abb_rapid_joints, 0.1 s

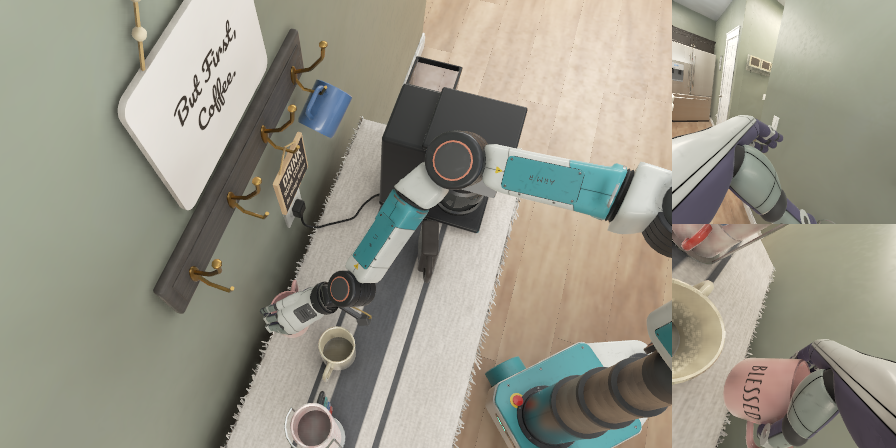R joints 79 54 -120 76 19 -33 52, 610 -458 130, 17 -55 -82, 96 29 0, 73, tips 16 5 123, 21 98 121, 4 88 123, -12 89 120, -28 91 104. L joints 64 23 -39 130 21 -97 103, 514 -2 590, 52 -67 -53, -85 -47 -23, 93, tips 15 10 122, 21 -103 119, 4 -105 123, -13 -106 119, -28 -101 98. Torso joints 542. Camera 598 -84 1292, -13 -41 -90, -91 42 -5
T_ROB_R: MoveAbsJ [79.4,54.0,-119.7,75.6,19.5,-32.8,52.4], vmax, fine, tool0;
T_ROB_R: g_MoveTo 73.2;
T_ROB_R: Set_thumb [15.9,4.8,123.0];
T_ROB_R: Set_index [21.1,97.6,120.9];
T_ROB_R: Set_middle [4.1,88.4,123.0];
T_ROB_R: Set_ring [-12.5,89.5,119.6];
T_ROB_R: Set_little [-28.0,91.1,103.5];
T_ROB_L: MoveAbsJ [63.7,22.6,-39.4,130.4,21.0,-96.6,102.9], vmax, fine, tool0;
T_ROB_L: g_MoveTo 93.1;
T_ROB_L: Set_thumb [15.0,9.7,122.0];
T_ROB_L: Set_index [21.3,-103.4,119.1];
T_ROB_L: Set_middle [4.0,-104.9,122.9];
T_ROB_L: Set_ring [-12.6,-105.6,119.4];
T_ROB_L: Set_little [-28.4,-101.5,98.4];
Set_torso [542.0];

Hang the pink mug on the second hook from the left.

T_ROB_R: MoveAbsJ [82.5,55.2,-120.9,78.0,22.2,-33.7,50.0], vmax, fine, tool0;
T_ROB_R: g_MoveTo 58.4;
T_ROB_R: Set_thumb [18.1,51.0,110.9];
T_ROB_R: Set_index [20.1,80.9,123.8];
T_ROB_R: Set_middle [4.8,73.7,120.9];
T_ROB_R: Set_ring [-12.5,87.4,119.6];
T_ROB_R: Set_little [-27.9,91.2,103.8];
T_ROB_L: MoveAbsJ [63.8,22.5,-39.5,130.2,21.0,-96.5,102.8], vmax, fine, tool0;
